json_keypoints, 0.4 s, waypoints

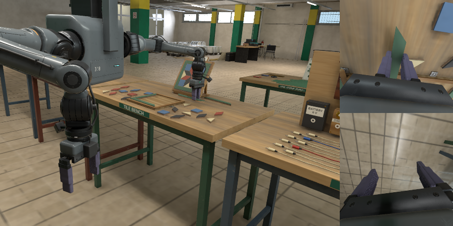R 333 -450 55, 0 0 -100, 0 100 0, 94. L 293 638 54, 0 0 -100, -37 -93 0, 26. Base. Camera 808 -944 460, -38 87 -30, 91 41 5
{"right": {"points": [332.5, -450.5, 175.4, 332.6, -507.4, 55.4, 332.7, -393.4, 55.4]}, "left": {"points": [293.1, 638.0, 173.6, 285.1, 616.6, 53.6, 301.9, 658.9, 53.6]}, "base": [0.0, 0.0, 0.000]}

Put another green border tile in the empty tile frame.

{"right": {"points": [332.1, -450.1, 175.2, 332.2, -507.1, 55.2, 332.2, -393.1, 55.2]}, "left": {"points": [170.5, 653.4, 172.9, 167.1, 643.1, 53.0, 174.0, 661.8, 52.9]}, "base": [-0.2, 0.1, 0.000]}
